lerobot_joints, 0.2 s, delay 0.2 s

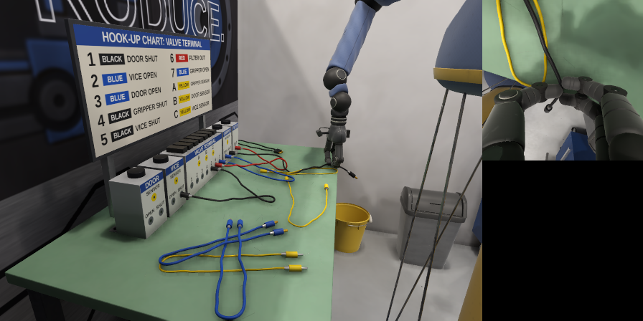R joints 66 92 -126 127 -36 -31 -159, 251 -546 854, 0 -1 -100, -4 -100 1, 0, tips 0 -12 159, 15 7 160, -15 5 159. Torso joints 940. Base. Camera 673 595 1287, -3 -94 -33, -100 3 0
{"j1.pos": 66.0, "j2.pos": 91.5, "j3.pos": -125.5, "j4.pos": 126.5, "j5.pos": -36.3, "j6.pos": -31.3, "j7.pos": -158.7, "grip.pos": 0, "thumb_x.pos": 0.0, "thumb_y.pos": -11.8, "thumb_z.pos": 158.6, "index_x.pos": 15.2, "index_y.pos": 7.0, "index_z.pos": 159.9, "middle_x.pos": -15.2, "middle_y.pos": 4.8, "middle_z.pos": 158.8, "t1.pos": 939.5, "forward.pos": 0.0, "left.pos": 0.0, "turn_left.pos": 0.0}

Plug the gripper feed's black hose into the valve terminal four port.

{"j1.pos": 67.1, "j2.pos": 93.5, "j3.pos": -123.1, "j4.pos": 128.8, "j5.pos": -40.5, "j6.pos": -30.9, "j7.pos": -155.9, "grip.pos": 0, "thumb_x.pos": 0.0, "thumb_y.pos": 9.6, "thumb_z.pos": 142.3, "index_x.pos": 15.2, "index_y.pos": -10.8, "index_z.pos": 147.7, "middle_x.pos": -15.2, "middle_y.pos": -10.0, "middle_z.pos": 149.0, "t1.pos": 939.6, "forward.pos": 0.0, "left.pos": 0.0, "turn_left.pos": 0.0}
